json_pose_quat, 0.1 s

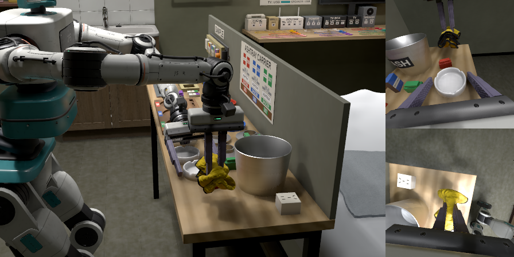R 548 -338 95, 0 0 -100, -100 -9 0, 17. L 521 -166 22, 24 -83 -50, -96 -27 0, 110. Base. Camera 435 -1337 606, 5 93 -36, 100 -6 0
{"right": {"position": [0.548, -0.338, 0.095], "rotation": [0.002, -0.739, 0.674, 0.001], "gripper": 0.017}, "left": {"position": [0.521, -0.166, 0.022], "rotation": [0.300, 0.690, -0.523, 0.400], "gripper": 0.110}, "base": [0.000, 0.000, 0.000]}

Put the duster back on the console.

{"right": {"position": [0.549, -0.344, 0.060], "rotation": [0.002, -0.740, 0.673, 0.000], "gripper": 0.009}, "left": {"position": [0.521, -0.166, 0.040], "rotation": [0.299, 0.691, -0.523, 0.398], "gripper": 0.112}}
